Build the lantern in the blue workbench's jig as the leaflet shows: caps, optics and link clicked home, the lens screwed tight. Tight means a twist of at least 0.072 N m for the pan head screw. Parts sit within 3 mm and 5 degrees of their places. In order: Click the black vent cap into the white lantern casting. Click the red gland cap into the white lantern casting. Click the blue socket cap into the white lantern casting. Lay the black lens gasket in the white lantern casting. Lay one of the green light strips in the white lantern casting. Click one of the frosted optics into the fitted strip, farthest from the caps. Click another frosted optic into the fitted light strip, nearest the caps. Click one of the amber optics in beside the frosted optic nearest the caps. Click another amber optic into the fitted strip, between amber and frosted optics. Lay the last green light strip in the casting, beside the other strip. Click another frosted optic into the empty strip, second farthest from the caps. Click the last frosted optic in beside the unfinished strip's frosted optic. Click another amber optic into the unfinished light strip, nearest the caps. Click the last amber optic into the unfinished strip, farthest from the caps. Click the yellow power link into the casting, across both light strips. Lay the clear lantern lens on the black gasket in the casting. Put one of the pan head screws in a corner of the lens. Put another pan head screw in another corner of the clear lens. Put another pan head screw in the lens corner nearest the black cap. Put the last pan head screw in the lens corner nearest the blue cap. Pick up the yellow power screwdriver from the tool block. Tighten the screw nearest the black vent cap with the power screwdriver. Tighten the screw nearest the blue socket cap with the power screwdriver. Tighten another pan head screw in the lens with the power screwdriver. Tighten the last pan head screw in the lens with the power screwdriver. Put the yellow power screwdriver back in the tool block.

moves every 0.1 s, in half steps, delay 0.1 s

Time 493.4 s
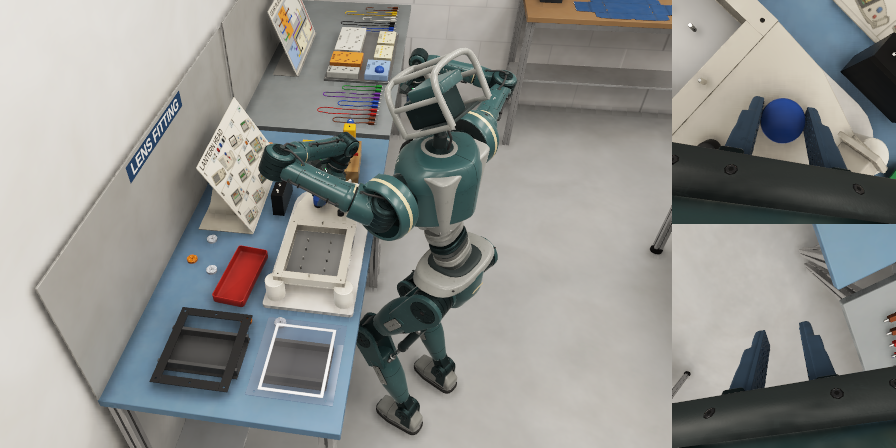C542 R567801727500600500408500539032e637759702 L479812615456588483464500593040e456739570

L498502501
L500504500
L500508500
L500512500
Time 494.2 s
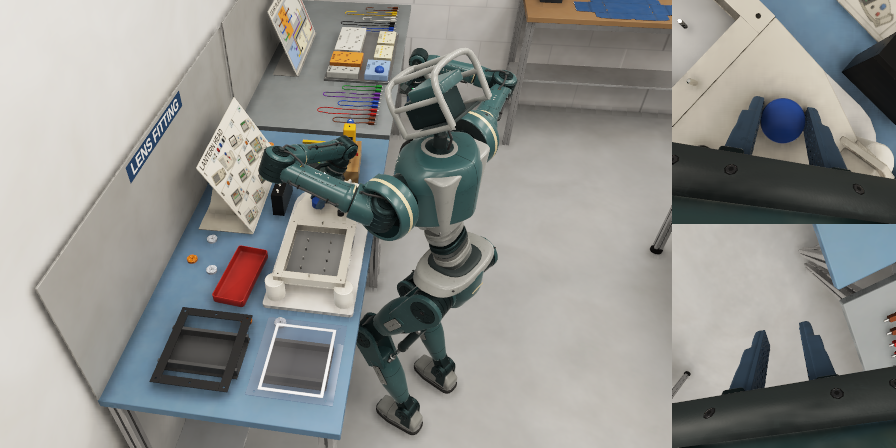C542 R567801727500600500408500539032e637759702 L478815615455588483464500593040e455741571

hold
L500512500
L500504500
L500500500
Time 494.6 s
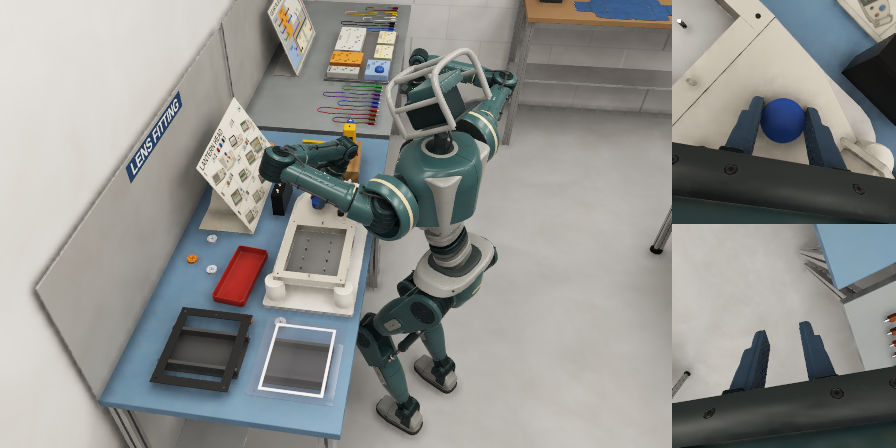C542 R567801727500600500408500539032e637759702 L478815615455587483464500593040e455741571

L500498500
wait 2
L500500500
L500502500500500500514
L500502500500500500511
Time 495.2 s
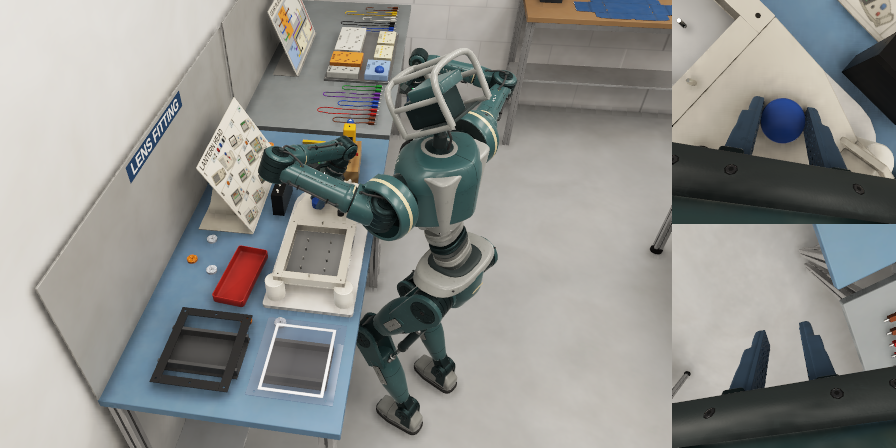C542 R567801727500600500408500539032e637759702 L478815615455588483464500593040e455741571

hold
hold
hold
hold
R500482500 L502474499
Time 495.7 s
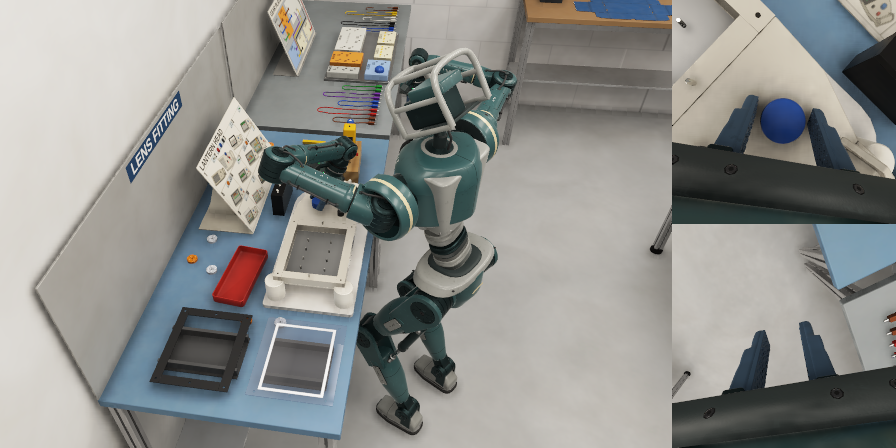C542 R567801727500600500408500539032e637759702 L478815615455588483464500593051e455741571

R500460500 L502450499
R500446500 L502446499
R500442500 L500454500
R500450500 L498474501
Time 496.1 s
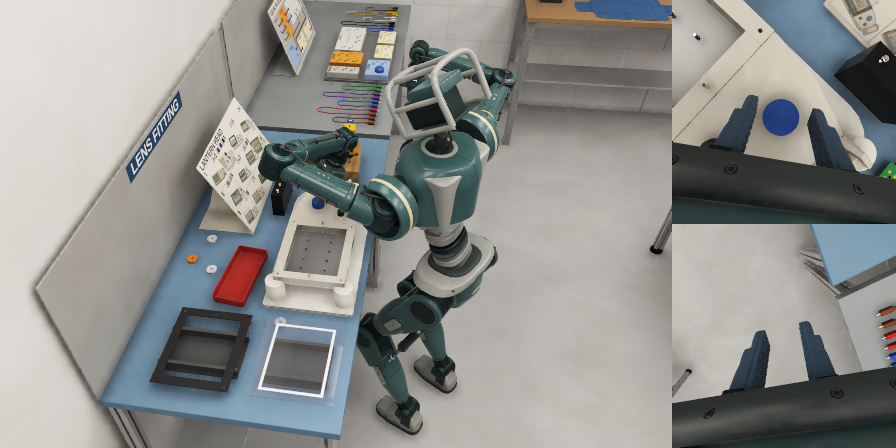C542 R567792727500600500408500539032e636757703 L478806615455588483464500593051e456737569

R500464500 L500492500
R498482501
L500500500
R500500500
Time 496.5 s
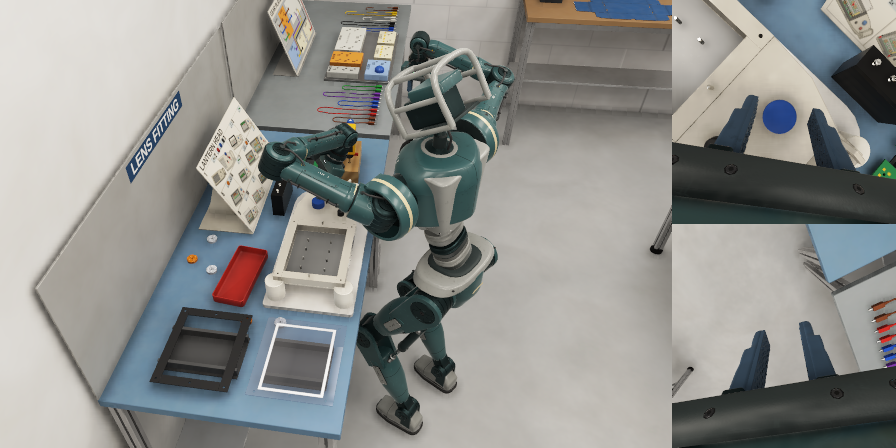C542 R567785727500600500408500539032e634755704 L478803615455588483464500593051e456735568

hold
B500500501
B500500506
B500500517
B499501529
B499501541
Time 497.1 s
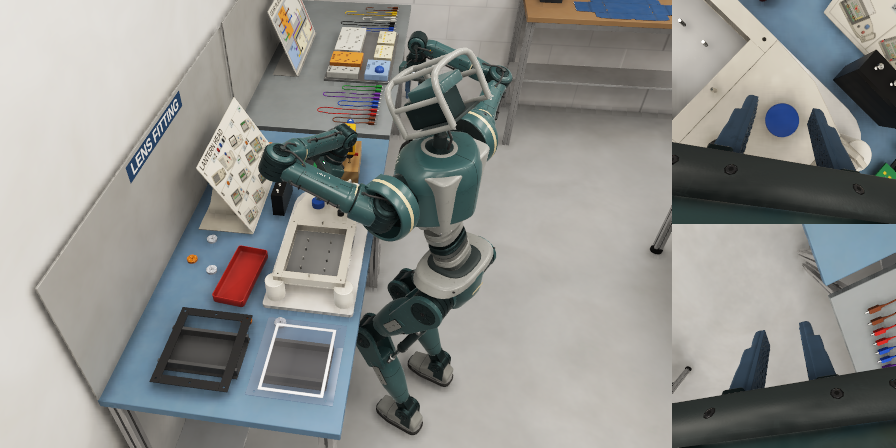C542 R564785727500600500407500537032e631755705 L478803613456588482462500592051e457735565

B500502551
B500502559
B499502565
B499502571
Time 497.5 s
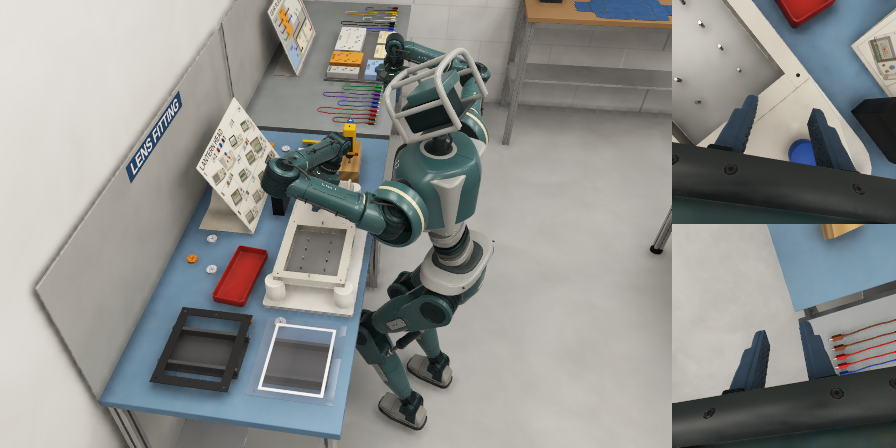C542 R542785723500600500403500522032e612755712 L474803598459588475448500585051e460735547

B499502574
B499502574
B499502573
B500502570
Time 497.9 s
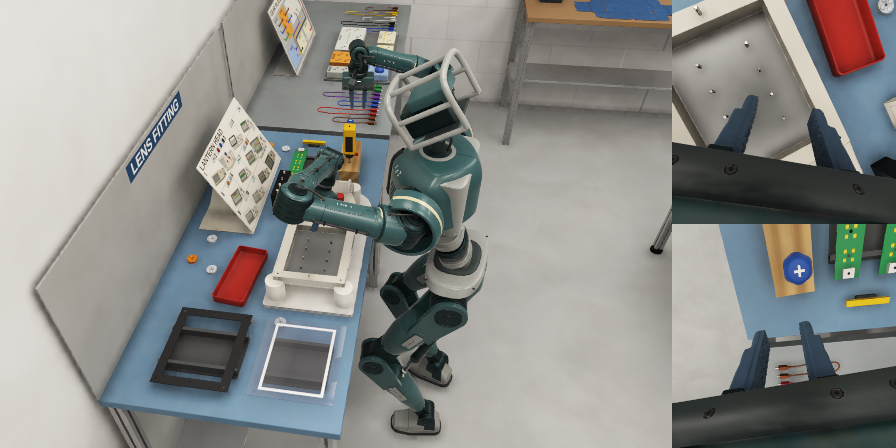C542 R510785712500600500400500500032e581755716 L473803574466588467430500572051e471735521

B500502566
B499501559
B499501550
B500501540
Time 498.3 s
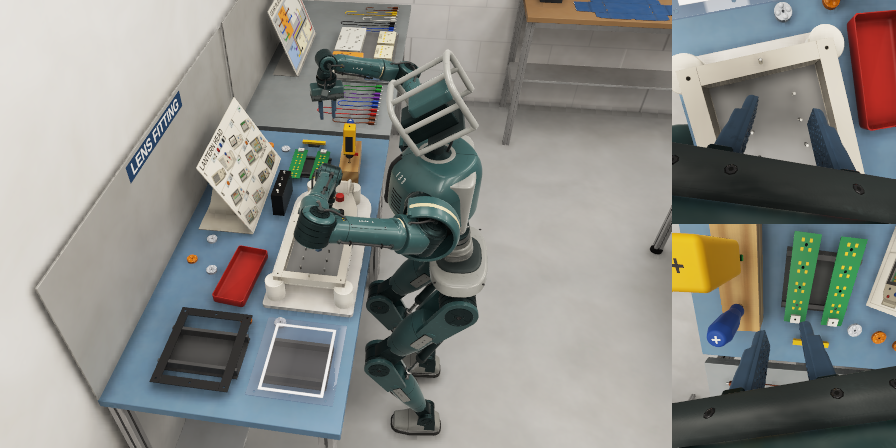C542 R485785695500600500402500479032e553755714 L476803552473588461417500556051e486735501

B500501530
B500501518
hold
hold
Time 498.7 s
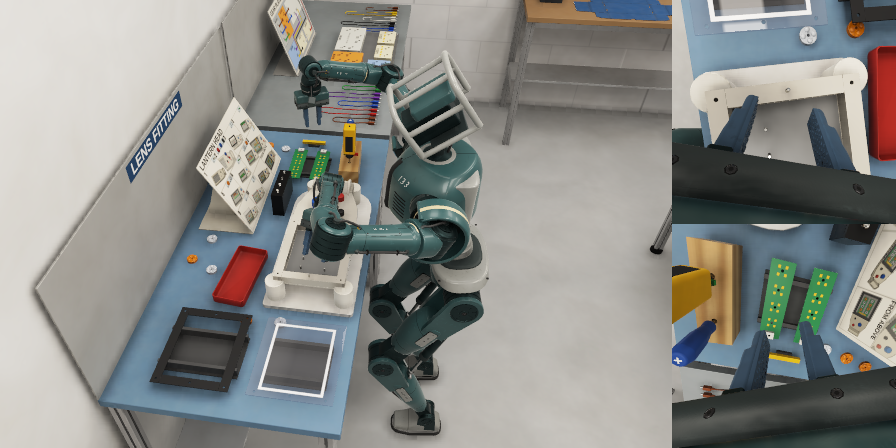C542 R474785686500600500405500470032e541755711 L479803543477588458412500547051e494735493

hold
hold
hold
L500484500e509478501
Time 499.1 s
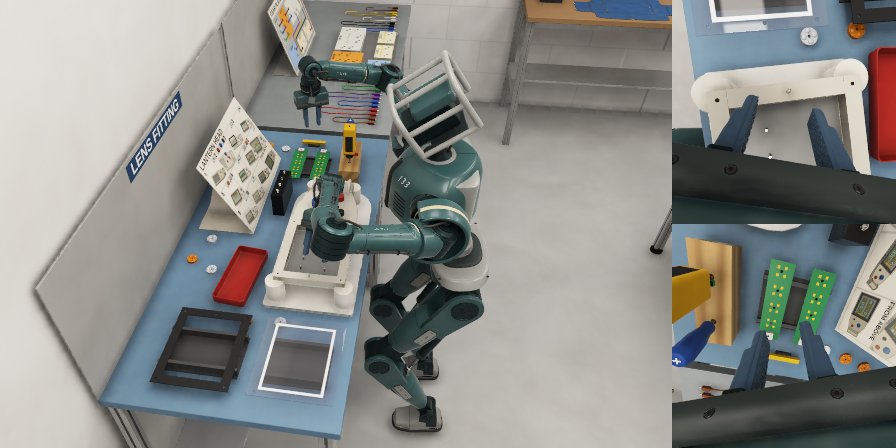C542 R474785686500600500405500470032e541755711 L479803543477588458412500547051e494735493

L498472494500500500494e520462497
L480478469504498499500e527480469
L460494442508494497500
L447506426511492494500
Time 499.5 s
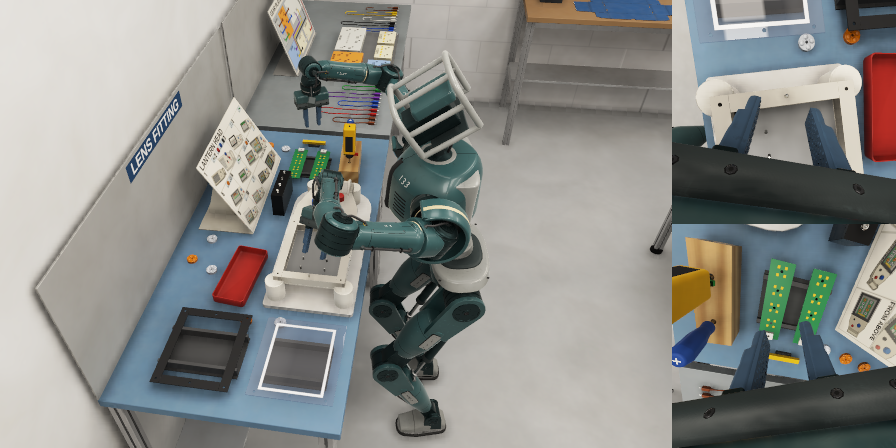C542 R475785686500600500405500470032e541755711 L478799540478588459412500547045e497731490

L446514422514492493500
L446518422515490495500
L446518422513490495500
L447518424515490495500e533526456
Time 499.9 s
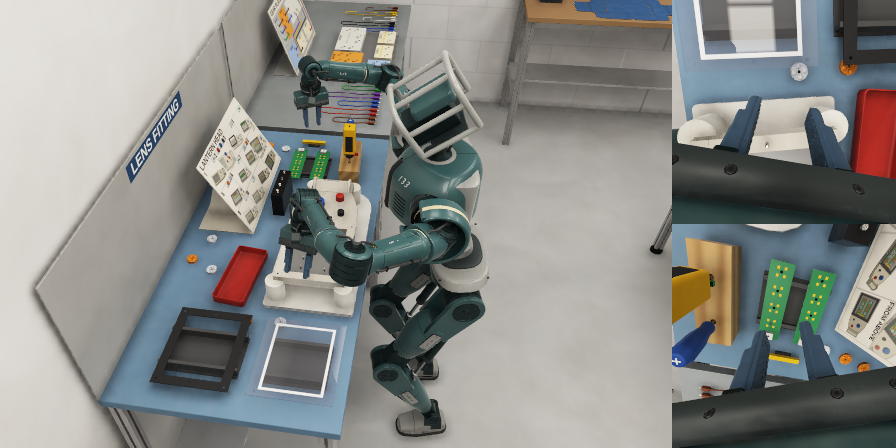C542 R474785686500600500405500470032e541755711 L466802523485593466409500541045e505738473

L447520424515490495500e529522464
L447520424514490497500
L447520424514490497500
L445522424514490497500
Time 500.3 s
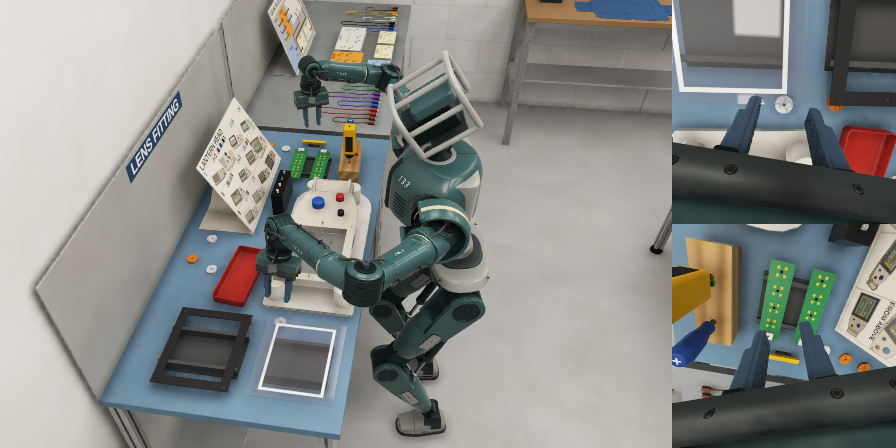C542 R474785686500600500405500470032e541755711 L454806505491597476406500533045e511744465

L445522424514492497500
L445522424516492496500
L445522424516490496500e486516507
L443526425514490497500e476518515
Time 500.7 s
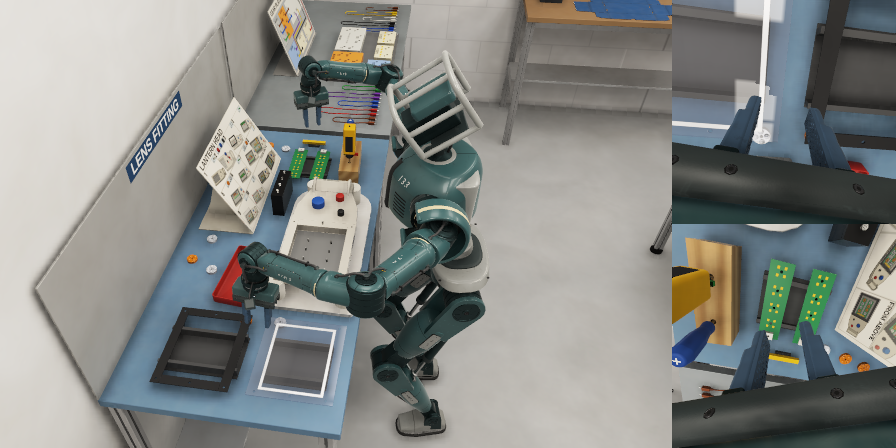C542 R474785686500600500405500470032e541755711 L442811488496599487404500526045e512750463

L444526429514490497500e468520524
L447528432515490499500
L452530439511494500500
L467532461504496501500
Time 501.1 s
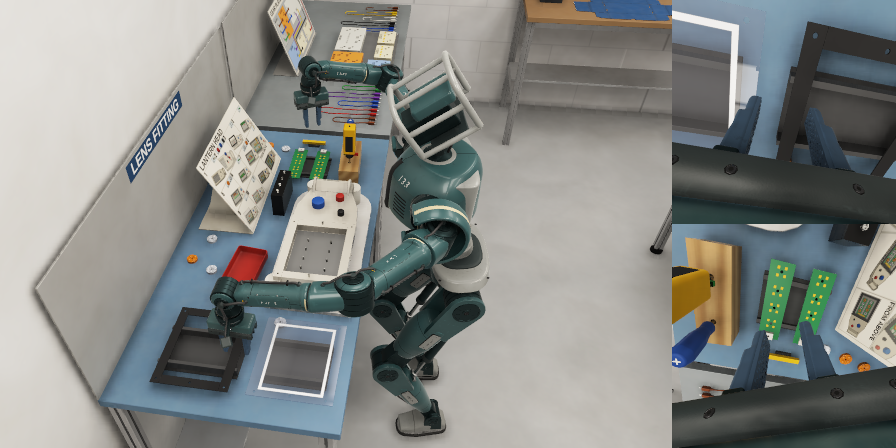C542 R474785686500600500405500470032e541756711 L430817471499600498402500518045e505754468

L483534483
L494522496
hold
L498500501
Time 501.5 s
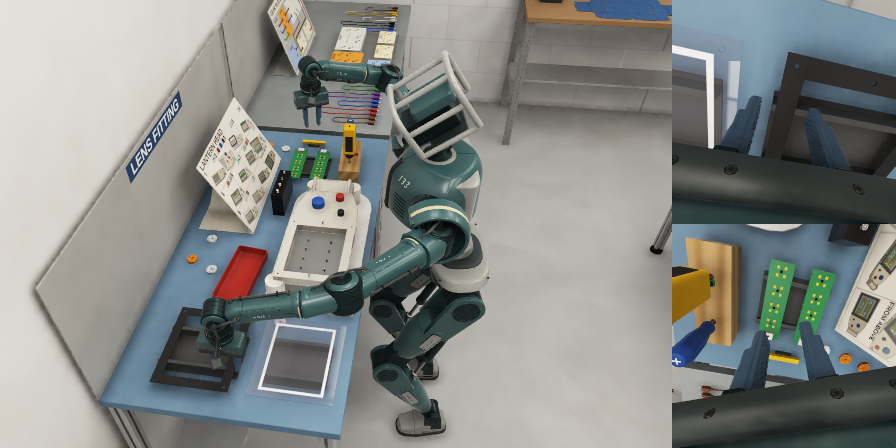C542 R474785686500600500405500470032e541755711 L425824466500600500401500517045e500759472

hold
hold
hold
L497516497
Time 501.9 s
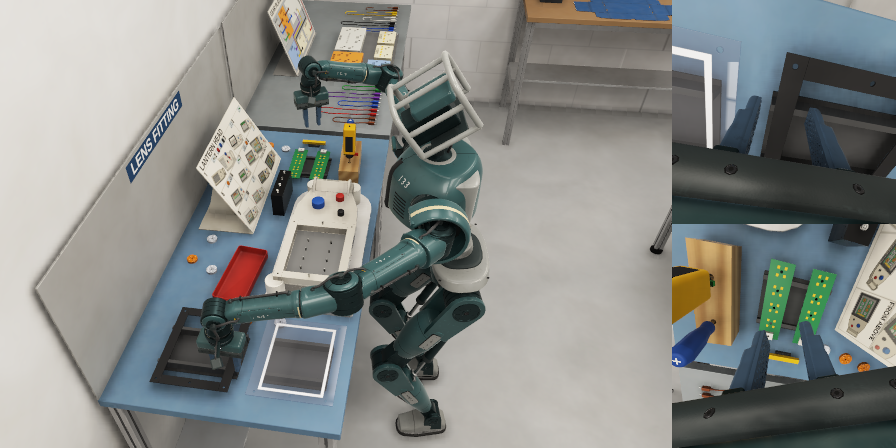C542 R474785686500600500405500470032e541755711 L425824466499600500401499517045e500759472

L493532492502498499500
L493538494
L497536499
L500532500
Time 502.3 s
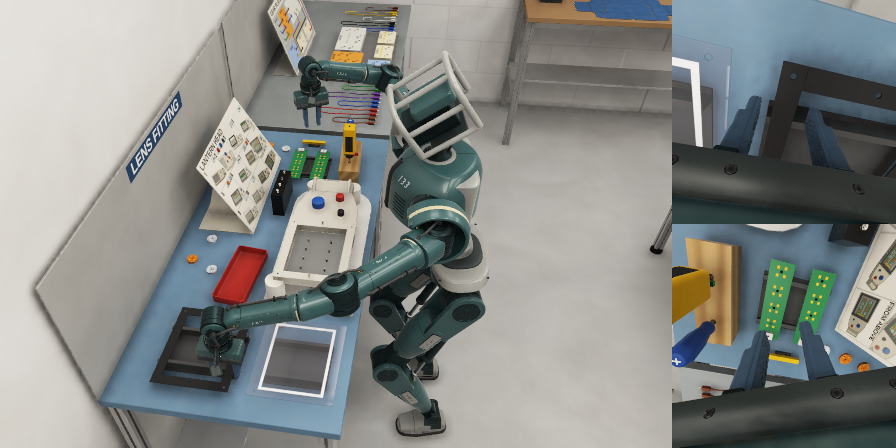C542 R474785686500600500405500470032e541755711 L424831465500600501401500516045e498763475

L499528498
L497518499
hold
hold
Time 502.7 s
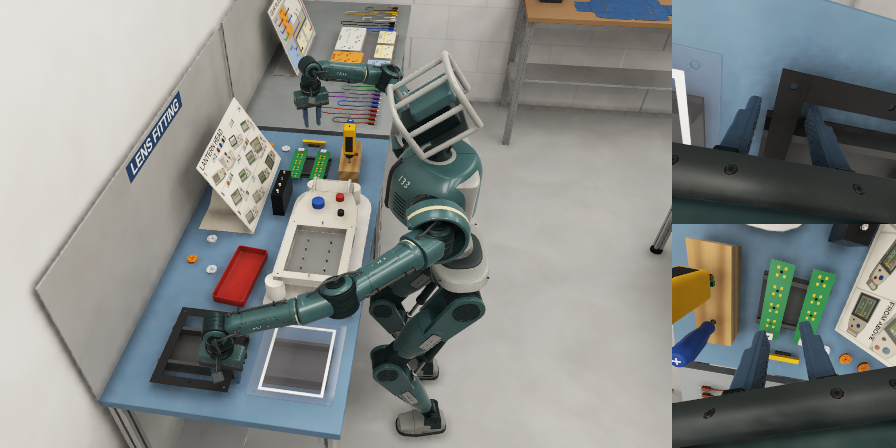C542 R474785686500600500405500470032e541755711 L424836464500600501401500516045e497766476

L500498500500500500460
L502500499500500500460
L500500500500500500460
L500500500498500501467
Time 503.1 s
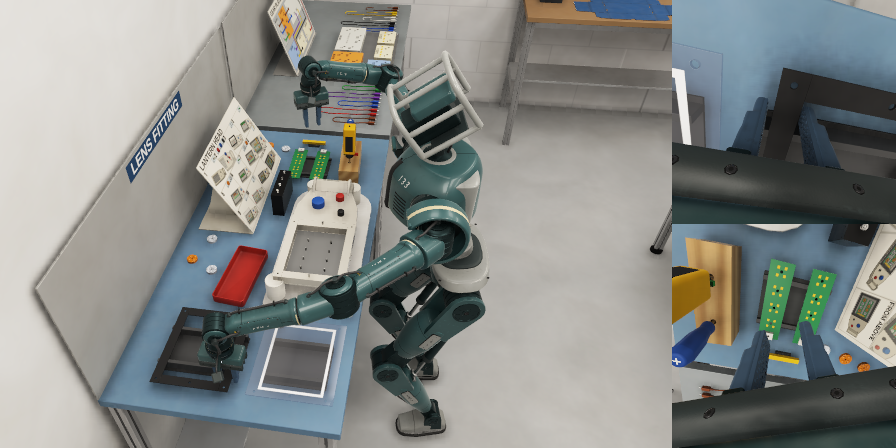C542 R474785686500600500405500470032e541755711 L424836464500600501401500516028e498766475

hold
hold
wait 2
L500484500
L503466501
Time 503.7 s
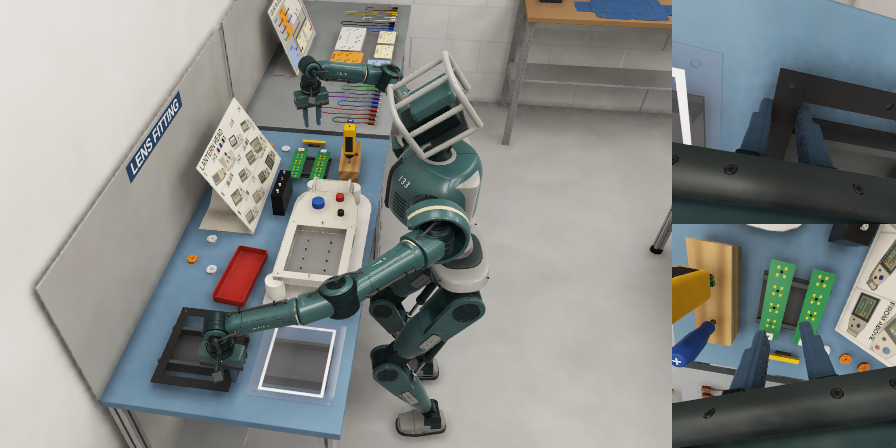C542 R474785686500600500405500470032e541755711 L424835465500600501401499516024e498766475

L514444514e523460475
L530428530502500499500e537448461
L548432549e549450454
L561442561e555464452
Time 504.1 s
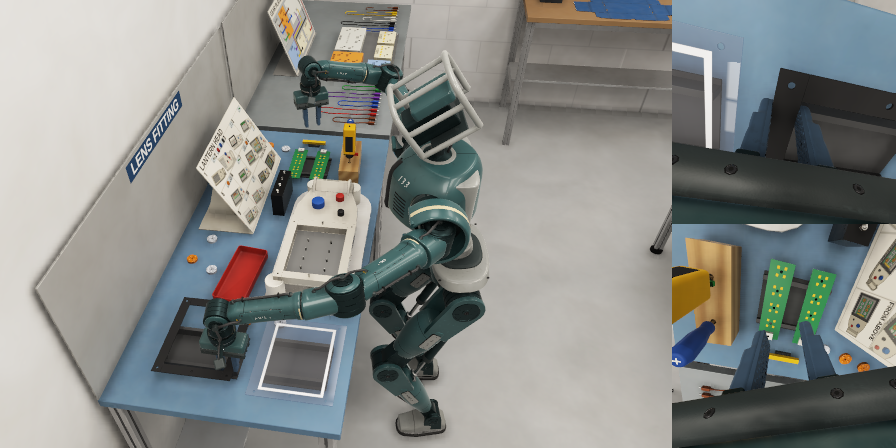C542 R474785686500600500405500470032e541755711 L427824468500600500401500516024e502758470

L567454567e554478457
L568462571e547482466
L572470574e543486472
L574474575e535490479
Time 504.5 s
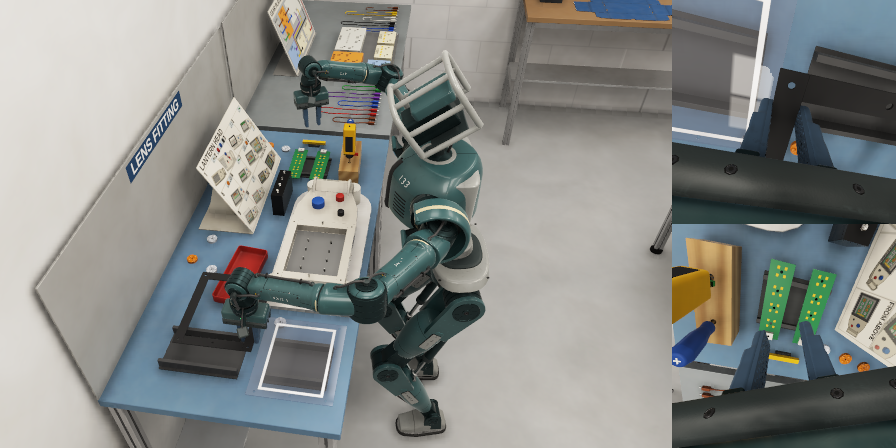C542 R474785686500600500405500470032e541755711 L441813482499600500401499516024e514752461

L572476574e530494483
L572480576e523494487
L572484576e516492492
L574486575e511490496
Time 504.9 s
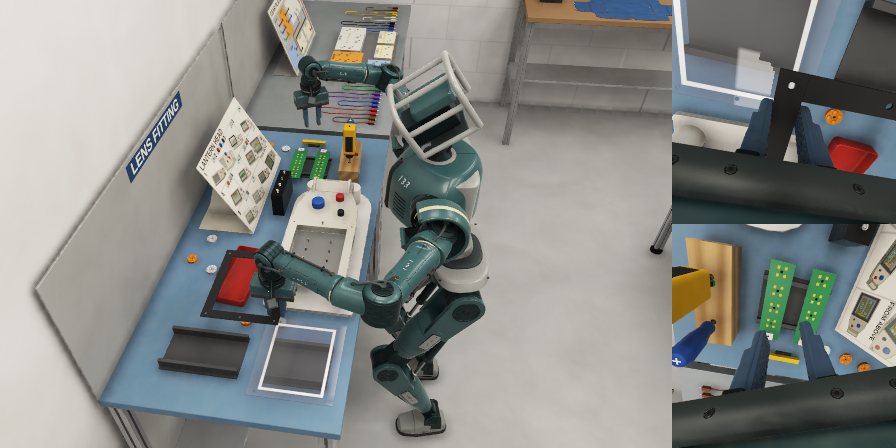C542 R474785686500600500405500470032e541755711 L457808498499600500401499516024e521750456

L572488576
L572490576
L573492578499500498500
L572494576
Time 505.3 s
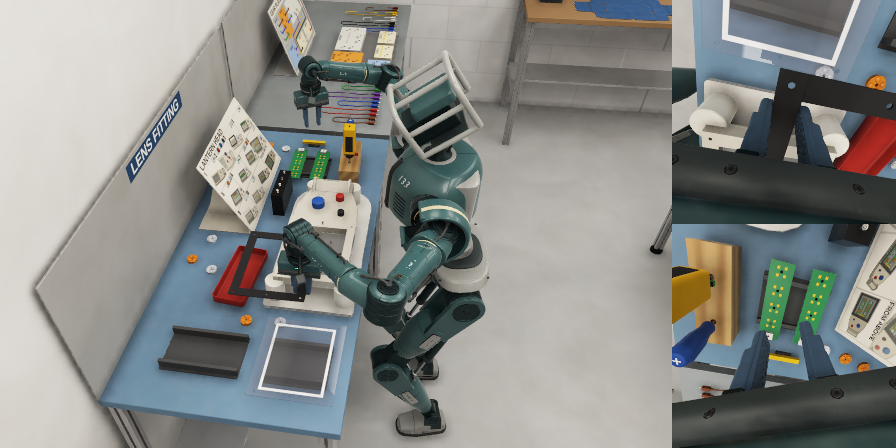C542 R474785686500600500405500470032e541755711 L474805515499600500401499516024e522748456

L572498576
L572504574e470476528
L569512573e464474535
L562518565
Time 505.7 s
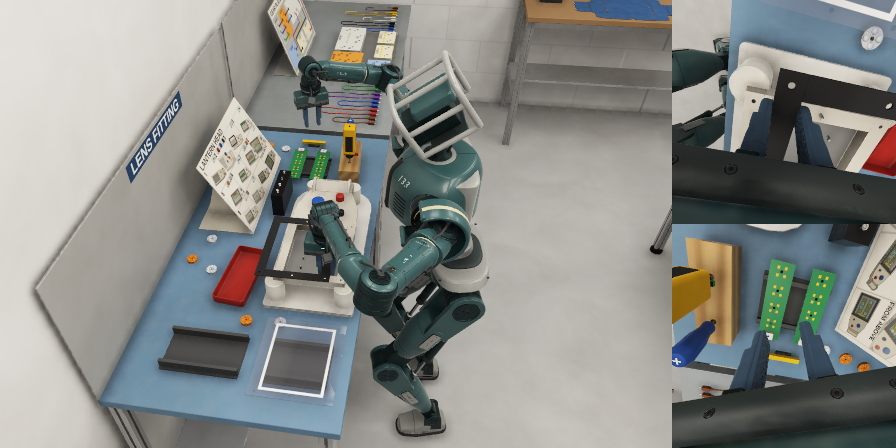C542 R474785686500600500405500470032e541755711 L490805532499600499401500515024e516743461

L539528543
L516534520
L505524507
hold
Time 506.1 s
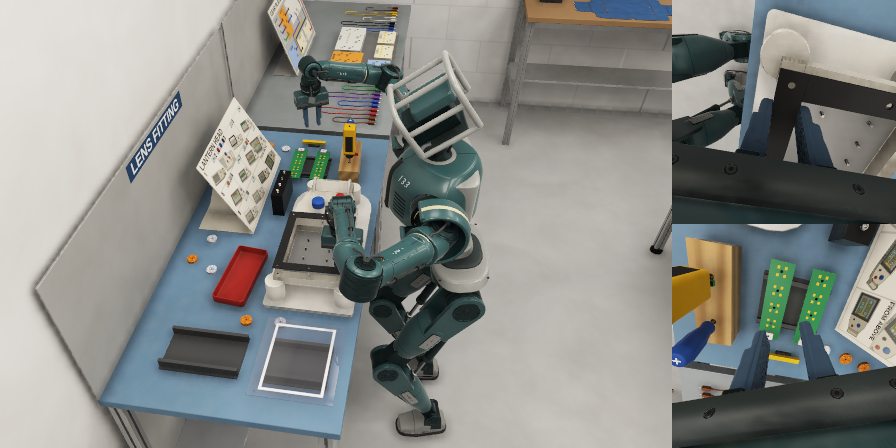C542 R474785686500600500405500470032e541755711 L499810541500600500401500516024e509742467

hold
hold
hold
L497510499503502501500
L495520498504502501500
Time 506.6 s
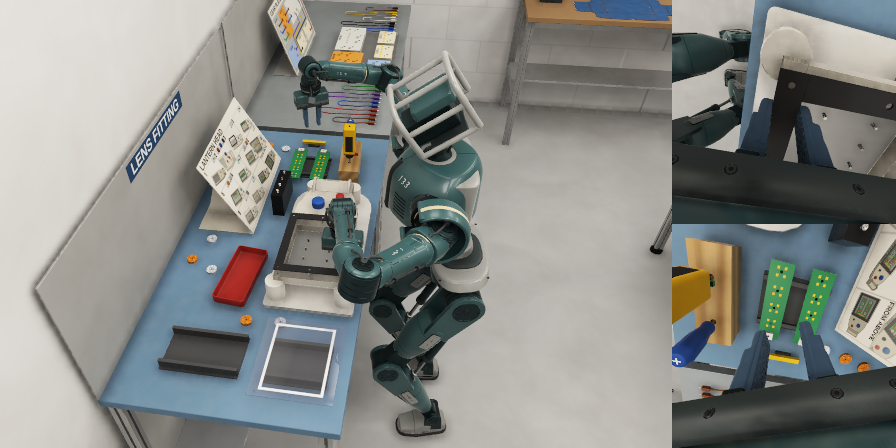C542 R474785686500600500405500470032e541755711 L499811542500600500401500516024e509742468

L497516497
hold
L501504502
L501510502
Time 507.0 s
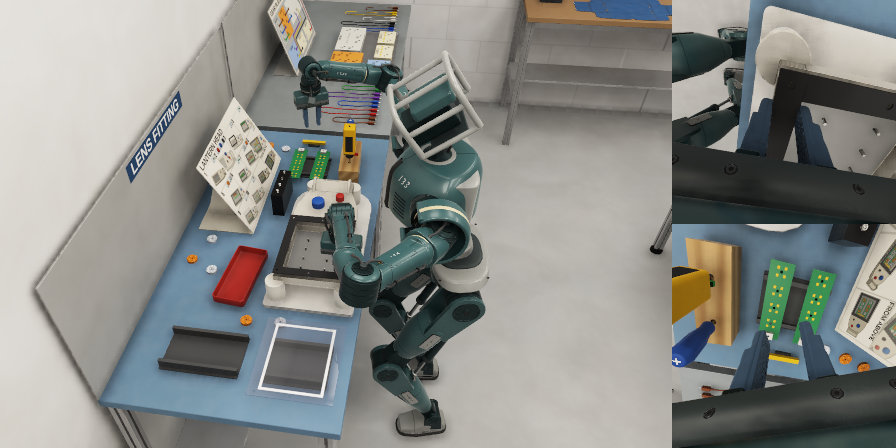C542 R474785686500600500405500470032e541755711 L499815541500600502401500516024e509745466

L498512501
L498512501
L500508500
hold
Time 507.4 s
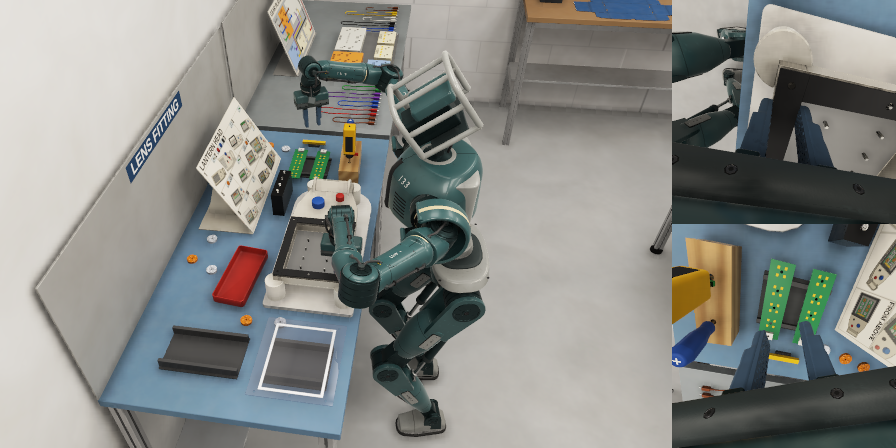C542 R474785686500600500405500470032e541755711 L499817541500600502401500516024e508746467

hold
L500502500501500502514
hold
hold
hold
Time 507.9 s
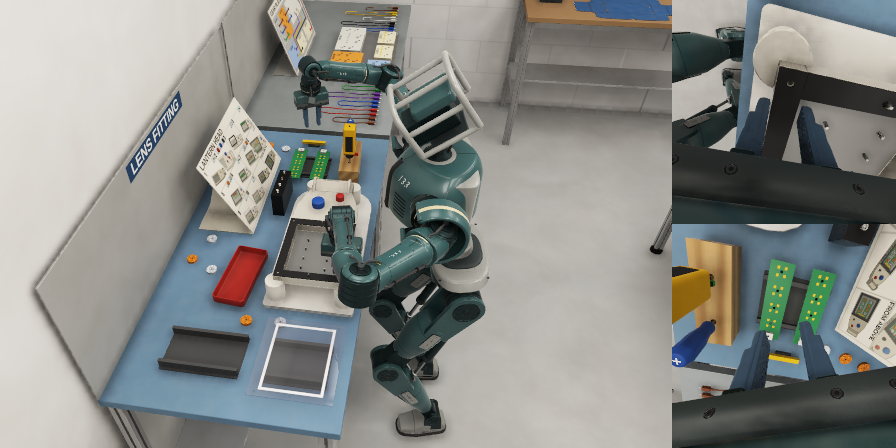C542 R474785686500600500405500470032e541755711 L499817541500600502401499517034e508746467

hold
hold
R500484500 L500484500
R501478502500502500534 L497470492
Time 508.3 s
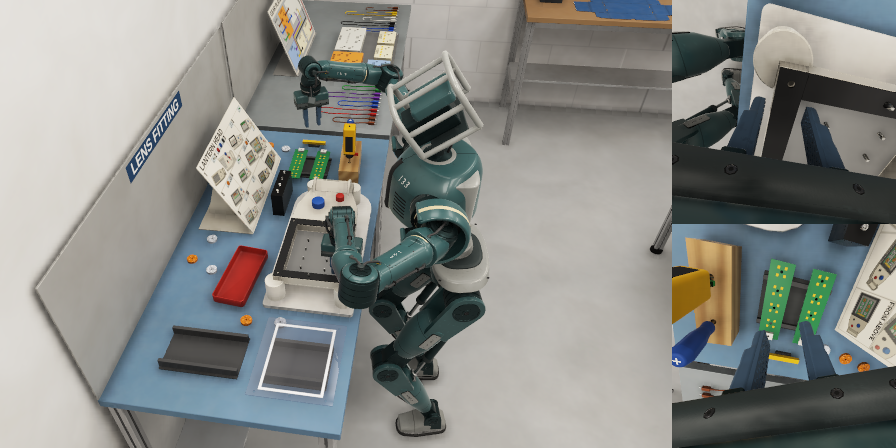C542 R474785686500600500405500470032e541755711 L499817541500600502401499517038e508746467

R503516509500510500500 L485466465500498500500
R507564519500520500500 L472466436500496500500e563502451
R511590524500528500500 L465472417499494498500
R509596524500530500500 L463478409499494498500
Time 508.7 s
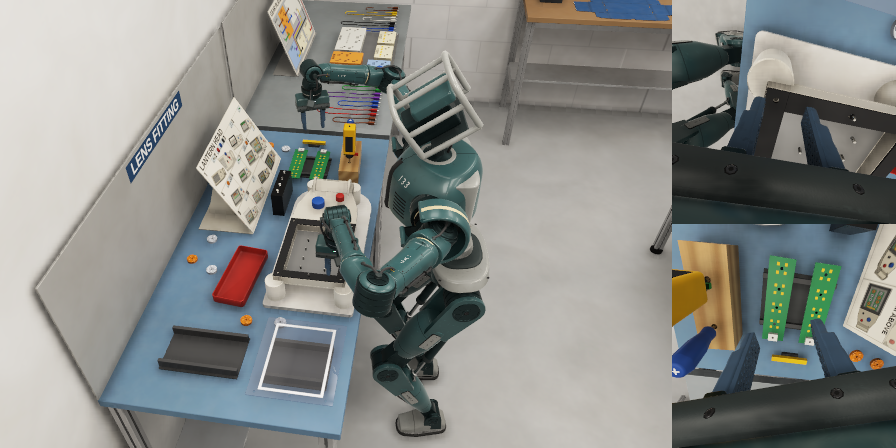C542 R475792689500600500402500481058e543757712 L494809531500600502401499514038e517745460

R509596524500530500500 L461484406498494501500
R508598523501532502500 L461484404498494501500
R508592521501530502500 L461484406498494501500
R507584519500526500500 L459486404498492501500
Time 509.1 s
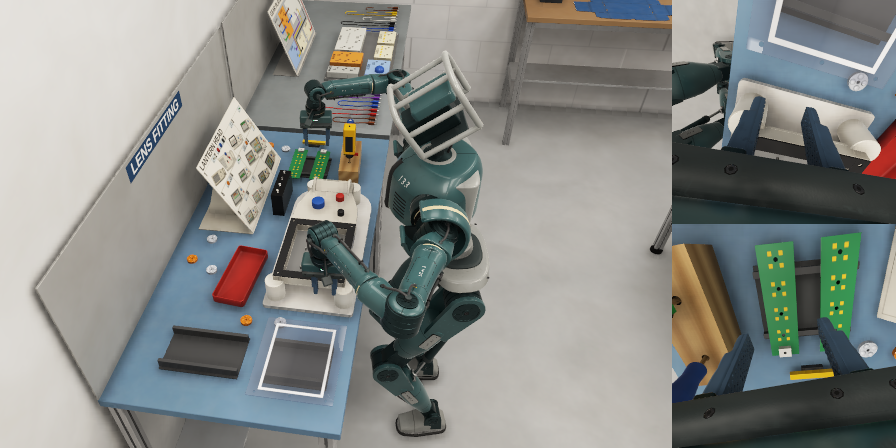C542 R477814694500600500400500505066e549762714 L486805510500600502400500510038e532752451

R504566511500516500500 L459486404498492501500
R502548506 L459488404498494501500
R501524502 L460488408498494501500e516500496
L462490414498494501500
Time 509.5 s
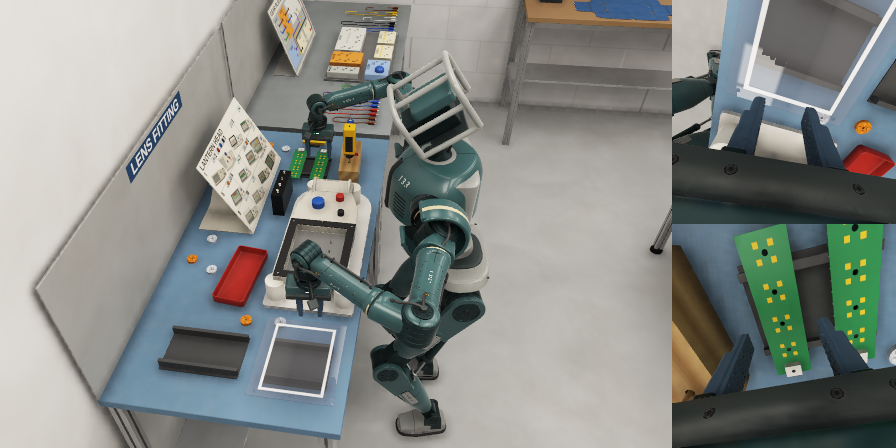C542 R478827696500600500401500514066e551764714 L477803489500600501400500504038e540756448

L471492432498496501500
L480494452
L489496476
hold
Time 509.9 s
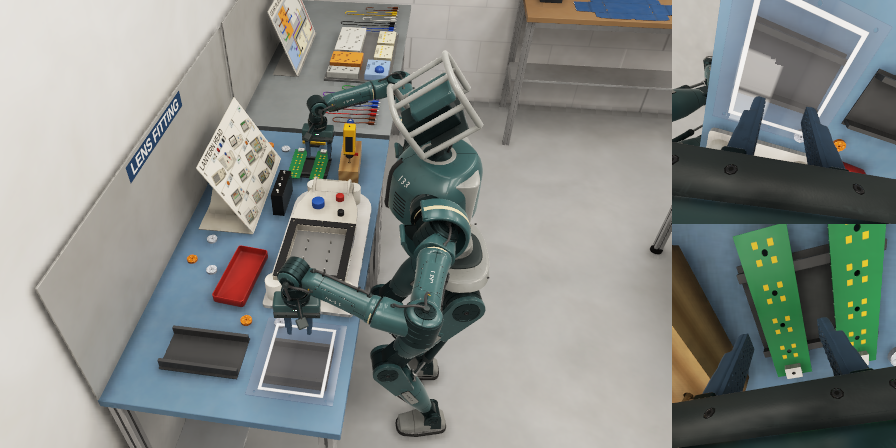C542 R478827696500600500401500514066e551764714 L471801475500600501400500502038e541756447

hold
hold
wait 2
L498500501
hold
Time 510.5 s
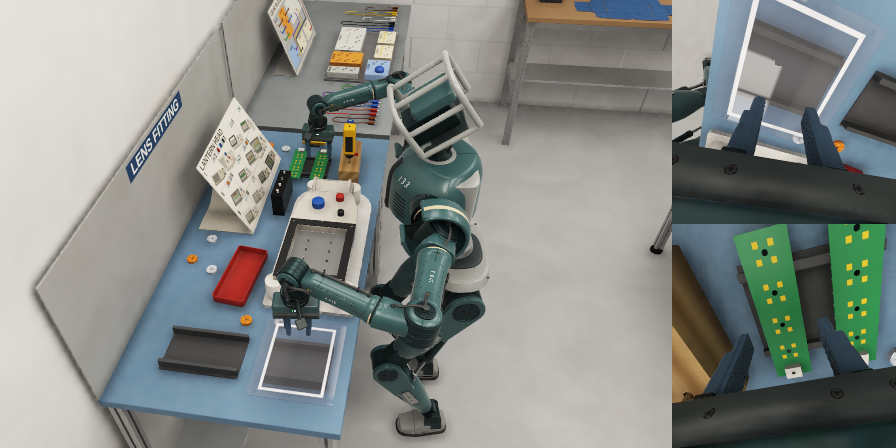C542 R478827696500600500401500514066e551764714 L471801475500600500400500502038e541756447

hold
hold
R499514498500502500500
R498526494
R499532496
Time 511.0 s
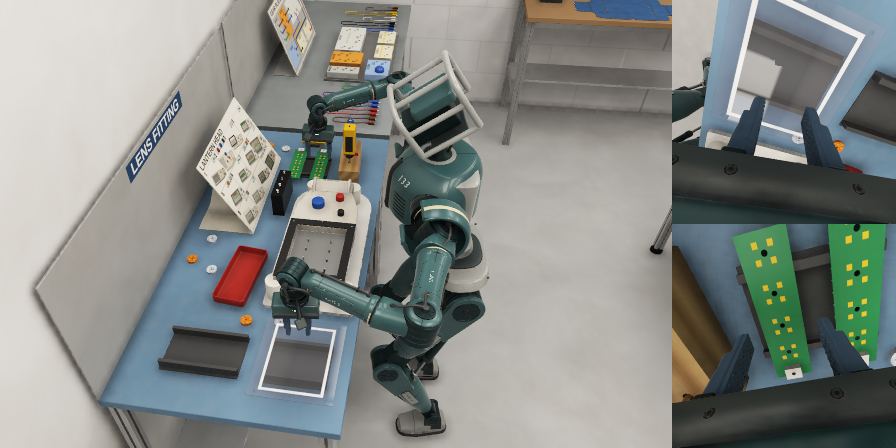C542 R478828696500600500401500515066e551764714 L471801475500600500400500502038e541756447

R499532498
R500530500
R500526500
R500514500
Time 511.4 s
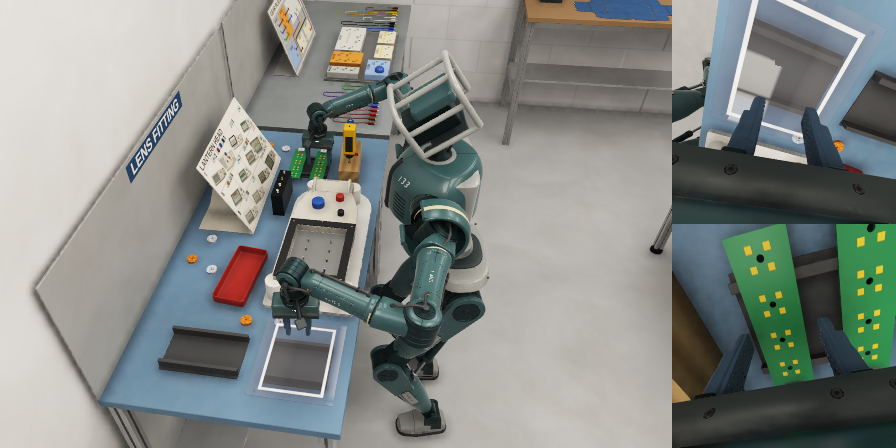C542 R478835695500600500401500515066e549765714 L471801475500600500400500502038e541756447

hold
hold
R502500499500500500460
R500500500500500500460
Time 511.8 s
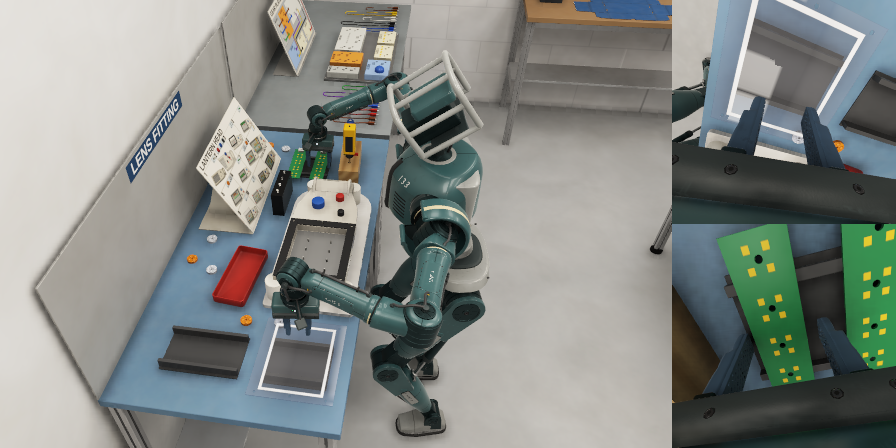C542 R478837695500600500401500515066e549765714 L471801475500600500400500502038e541756447

R500500500500500500460
R500500500500500500460
R500500500500500500490
R500500500500500500490
R500500500500500500490
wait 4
R500474500
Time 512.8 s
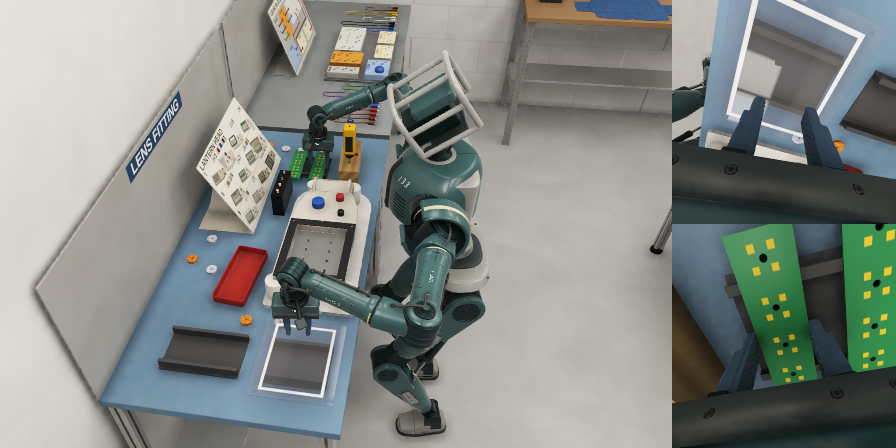C542 R478837695500600500401500515050e549765714 L471801475500600500400500502038e541756447

R500444500
R499420498
R500406494
R499402479
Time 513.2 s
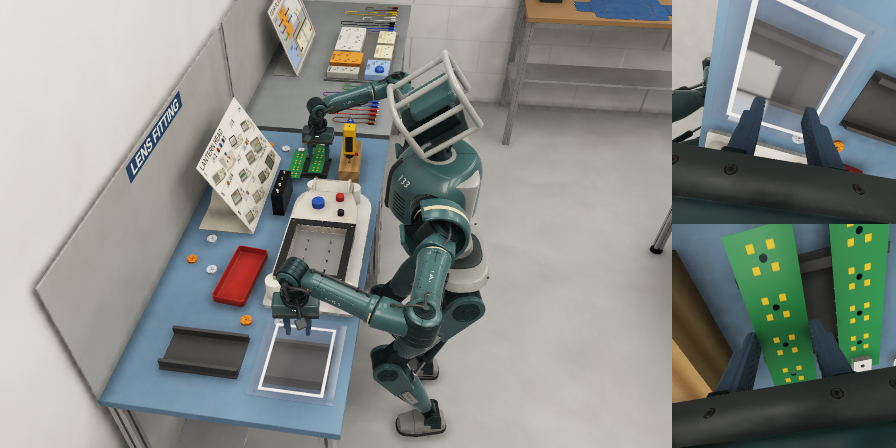C542 R478826695500600500401500515050e551764714 L471801475500600500400500502038e541756447

R498406460
R495420440e472480493
R493436424e460472489
R493452411e451478488 L500500500
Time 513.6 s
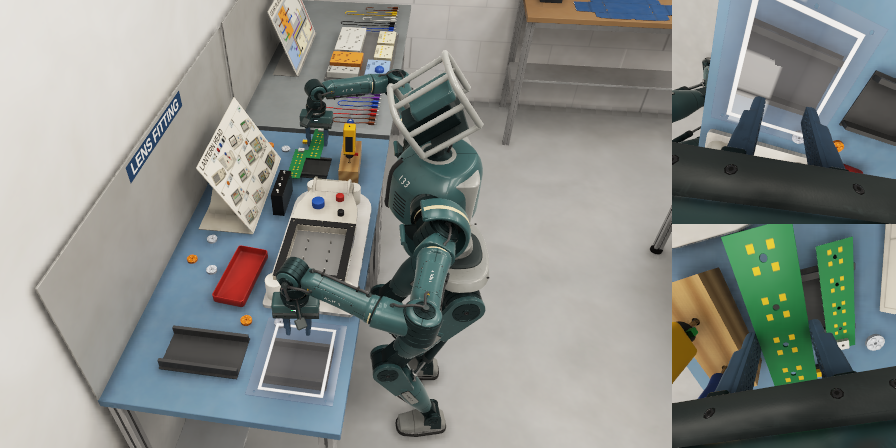C542 R477806687500600500401499515050e547761713 L471801475500600500400500502038e541755447

R495462404e448480485
R495474400
R494482396
R494488396
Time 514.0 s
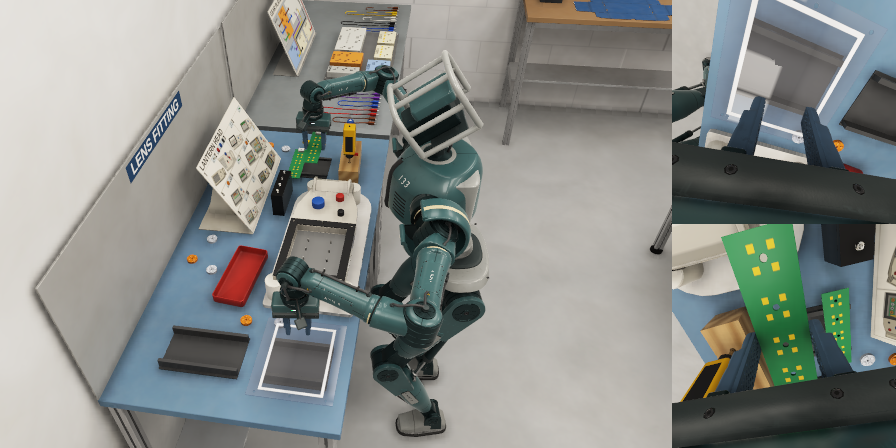C542 R476797666500600501401500515050e535756710 L471801475500600500400500502038e541756447

R494492396498500501500
R494496396e434474458
R493500394
R494504396 L500500500
